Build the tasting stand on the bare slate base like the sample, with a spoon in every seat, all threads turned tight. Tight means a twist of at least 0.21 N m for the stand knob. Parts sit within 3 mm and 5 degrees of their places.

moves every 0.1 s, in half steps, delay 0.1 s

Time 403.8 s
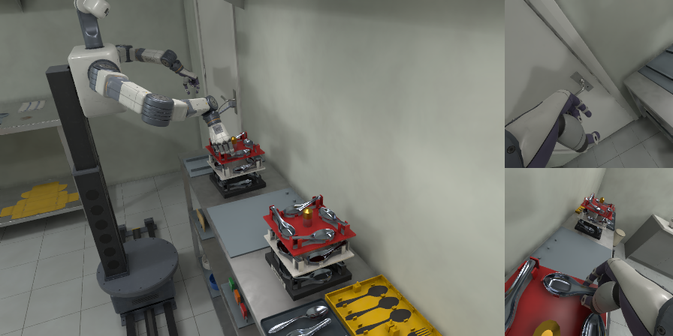C527 R468661600521597510528504404002t516533625i521560626m506541564r491531577l480538555e415592549 L409637764500600500405500468019t515477624i515430626m506457573r490460566l479461559e312584796

hold
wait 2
Rt499493500i496507500m501502509r499508490l500501504
hold
R500498500
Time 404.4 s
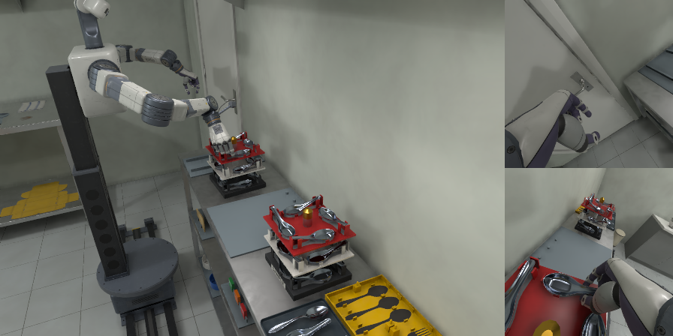C527 R468661600521597511528504404003t516532625i520561626m506541566r491532575l480538555e415592549 L409637764500600500405500468019t515477624i515430626m506457573r490460566l479461559e312584796

R500494500i497502500m500502504r500502499
R500482500r500501499l500500501
R499466497
R502446489r500501499
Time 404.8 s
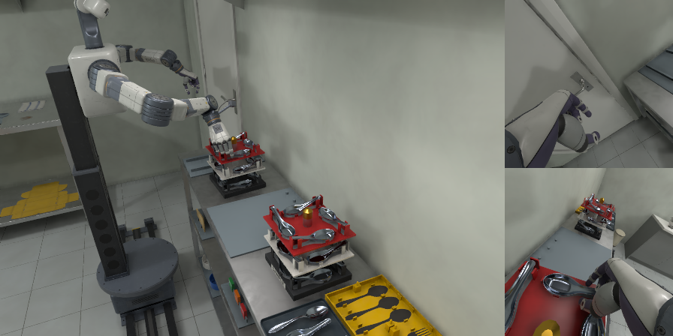C527 R468659600521597511528504404013t515527625i515567626m507543574r490539568l479539559e414591548 L409637764500600500405500468019t515477624i515430626m506457573r490460566l479461559e312584796

R505430477r500501499
R511426455
R515428432
R519430414
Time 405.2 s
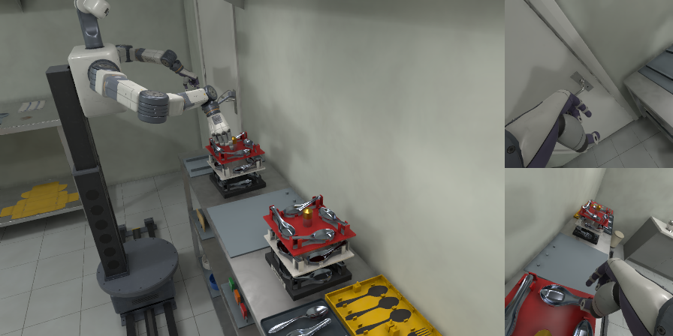C527 R469648596522597511528504404014t515527625i515567626m507543574r490540567l479539559e412588544 L409637764500600500405500468019t515477624i515430626m506457573r490460566l479461559e312584796

R519432406
R518440415
R515450429
R510466452
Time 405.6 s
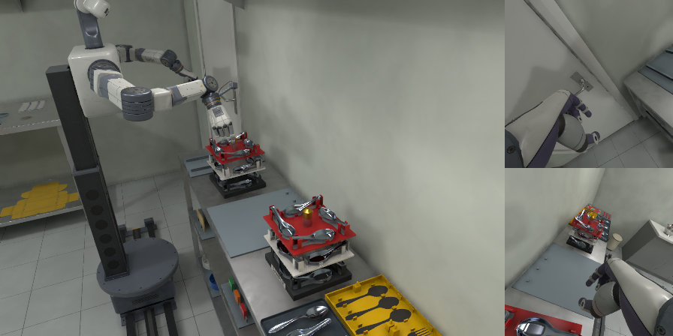C527 R473634579521597511528504404014t515527625i515567626m507544575r490540566l479539559e402582535 L409637764500600500405500468019t515477624i515430626m506457573r490460566l479461559e312584796

R508478467
R505488484
hold
hold
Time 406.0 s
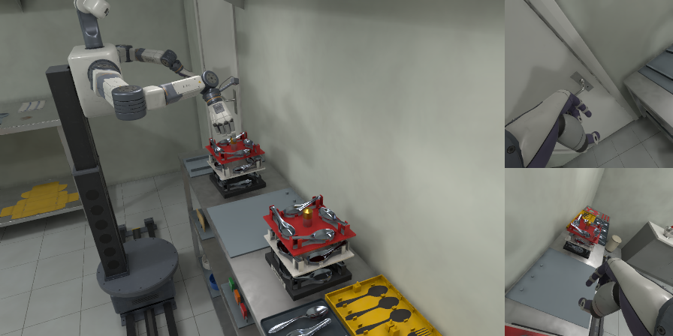C527 R475629572521597511529504404014t515526625i515567626m507544575r490540566l479539559e398580533 L409637764500600500405500468019t515477624i515430626m506457573r490460566l479461559e312584796

hold
hold
hold
hold
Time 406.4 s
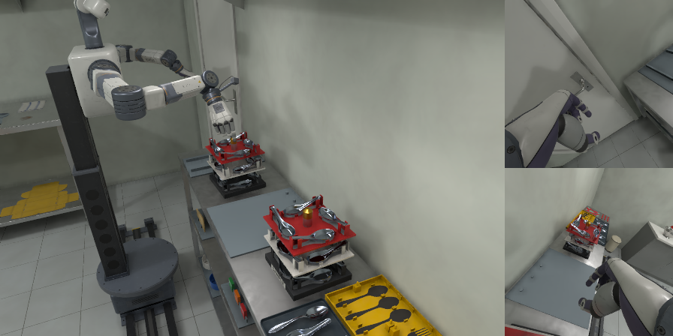C527 R475629572521597511528504404014t515526625i515567626m507544575r490540566l479539559e398580533 L409637764500600500405500468019t515477624i515430626m506457573r490460566l479461559e312584796

hold
hold
hold
hold
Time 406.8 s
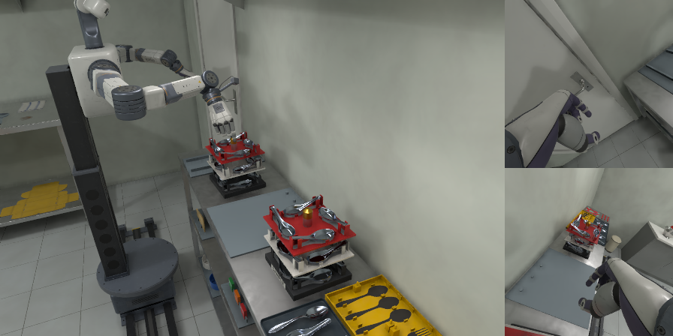C527 R475629572521597511528504404014t515526625i515567626m507544575r490540566l479539559e398580533 L409637764500600500405500468019t515477624i515430626m506457573r490460566l479461559e312584796

done
